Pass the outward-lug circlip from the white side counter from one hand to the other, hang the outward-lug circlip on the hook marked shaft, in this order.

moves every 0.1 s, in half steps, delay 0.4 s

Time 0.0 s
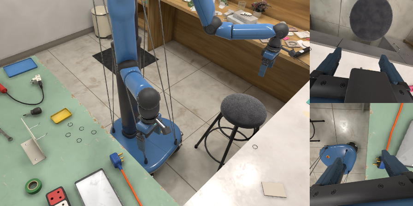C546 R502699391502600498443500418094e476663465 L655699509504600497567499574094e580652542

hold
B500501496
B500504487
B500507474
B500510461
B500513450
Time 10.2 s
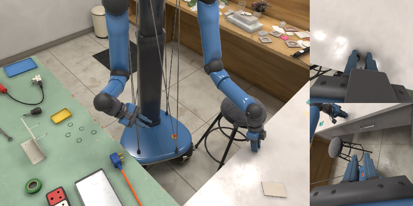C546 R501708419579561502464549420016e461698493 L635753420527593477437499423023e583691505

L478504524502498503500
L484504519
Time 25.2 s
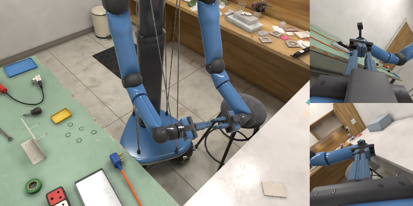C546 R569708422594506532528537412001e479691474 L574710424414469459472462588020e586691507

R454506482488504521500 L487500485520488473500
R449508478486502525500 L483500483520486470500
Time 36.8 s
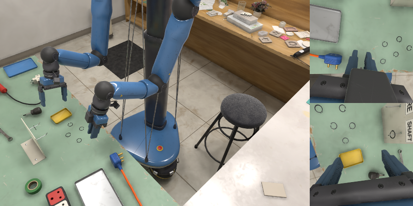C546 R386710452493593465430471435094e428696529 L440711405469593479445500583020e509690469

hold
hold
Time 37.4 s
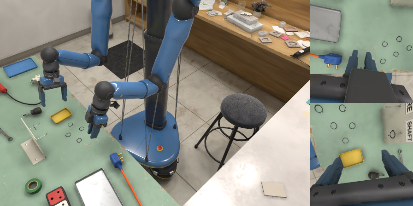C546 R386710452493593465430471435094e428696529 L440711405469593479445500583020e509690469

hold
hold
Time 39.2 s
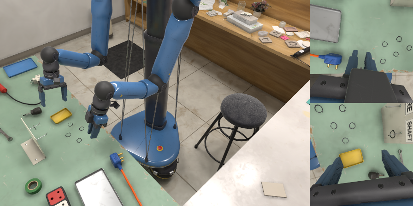C546 R386710452493593465430471435094e428696529 L440711405469593479445500583020e509690469

hold
hold
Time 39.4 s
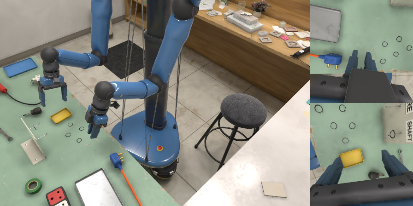C546 R386710452493593465430471435094e428696529 L440711405469593479445500583020e509690469

hold
hold
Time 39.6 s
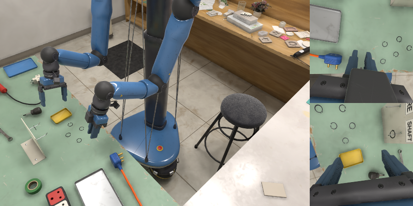C546 R386710452493593465430471435094e428696529 L440711405469593479445500583020e509690469

hold
hold
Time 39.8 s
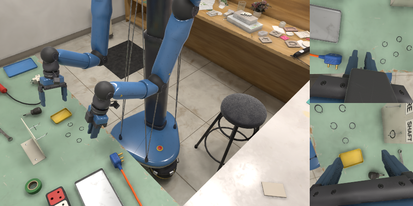C546 R386710452493593465430471435094e428696529 L440711405469593479445500583020e509690469

done
